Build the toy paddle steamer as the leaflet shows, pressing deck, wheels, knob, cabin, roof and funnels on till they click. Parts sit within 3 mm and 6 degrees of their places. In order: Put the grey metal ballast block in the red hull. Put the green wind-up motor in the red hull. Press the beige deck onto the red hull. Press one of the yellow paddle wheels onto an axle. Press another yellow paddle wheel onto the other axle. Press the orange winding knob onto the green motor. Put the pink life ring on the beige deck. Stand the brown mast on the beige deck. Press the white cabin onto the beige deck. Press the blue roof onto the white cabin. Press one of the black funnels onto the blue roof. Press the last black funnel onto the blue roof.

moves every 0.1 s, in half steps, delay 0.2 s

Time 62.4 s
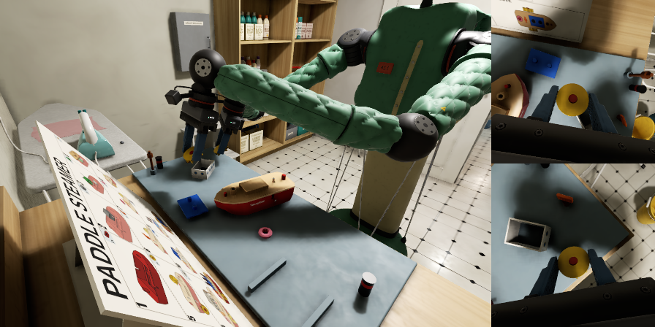C528 R480583431470595496486500599048e512578547 L468568388479596483436500576048e601550383

R524496477500526478500e493478463 L553496472517470485500e506484486
R523496478498526479500e493480468 L552498474518472487500e510480479
R524498477497528477500e496482469 L554496474520472486500e515470471
R526494476496528478500e497482470 L554496474520472486500e518468469
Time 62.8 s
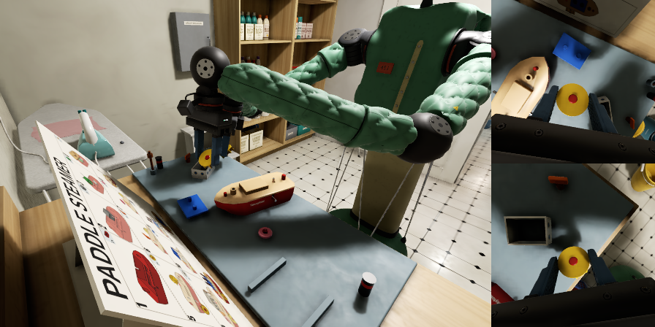C528 R484583426487599501507500600048e511574541 L479568382494600492420500560048e606547376

R525496474494526478500e497484477 L552496474522472489500e522470467
R523496475494528478500e497484479 L552496474522470489500e525472465
R523494475494528478500e497486481 L550494475522472491500e526474467
R523496473492526479500e497488486 L550496475523472493500e531476467
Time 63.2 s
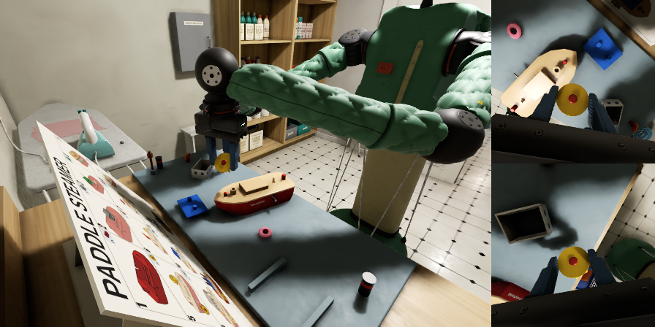C528 R489583421504600499527500596048e509570538 L490569376503600507409500541048e614541366

R523496473490526480500e497490490 L550496475522472494500e533486468
R523496473489526481500e497492495 L548496476522472496500e531508478
R523496473488528479500e498494496 L548498474524470495500
R522496472488528479500e499496498 L548500474525470497500
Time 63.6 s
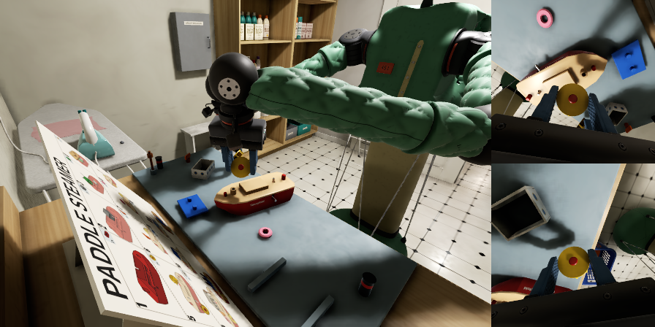C528 R494583415519598491547499589048e508568538 L500568371505597524402500521048e625538357

R520496472487526482500e506512495 L547504477524472499500
R519496471485528483500e514526493 L546504475522472500500
R519498471483528484500 L544504476522472500500
R520498472483526484500 L542506477523472502500
